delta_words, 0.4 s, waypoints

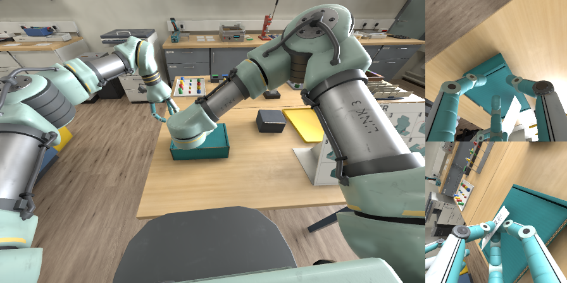R -36 350 440, 9 57 82, 3 82 -58, 0, tips 0 -10 145, 7 2 143, -3 0 144. L -182 361 499, 17 98 1, -5 0 100, 39, tips 0 28 147, 24 -14 146, -24 -14 147. Base. Head -6 46. Camera 511, 0 72 69, 100 0 0

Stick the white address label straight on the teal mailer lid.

R right 3 down 12 away 3 ccw 3 tipright 3 open 22t500521486i475488480m526487478 L right 0 open 1t500500500i500500500m500500500 B500500500
